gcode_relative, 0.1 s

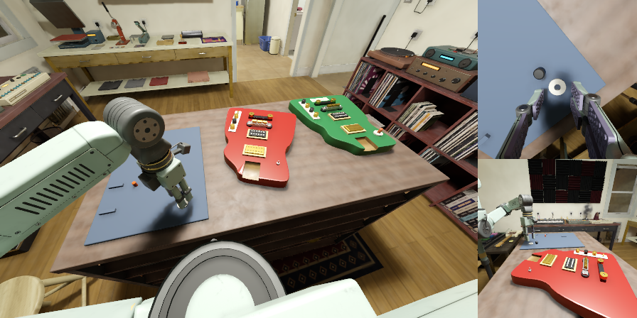R 493 94 63, 0 0 -100, -70 -72 0, 42. Base. Head -14 48. Camera 232 -19 466, 65 -16 -74, -24 -97 0

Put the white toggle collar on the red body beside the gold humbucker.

G91 G1 X0.1 Y-0.1 Z-7.9
